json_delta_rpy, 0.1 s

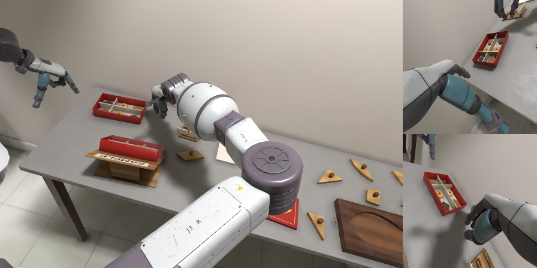R 824 110 82, 10 0 -99, 55 83 6, 13, tips 21 41 153, 34 75 155, 9 75 155. L 638 497 79, -7 2 -100, -97 22 7, 105, tips 70 38 134, 34 -130 154, 8 -44 91. Base. Camera 192 -356 802, 64 27 -72, 52 -84 14

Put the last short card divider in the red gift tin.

{"right": {"position": {"x": 1.9, "y": -16.6, "z": 0.2}, "rotation": {"roll": 0.1, "pitch": 0.0, "yaw": -4.0}}}
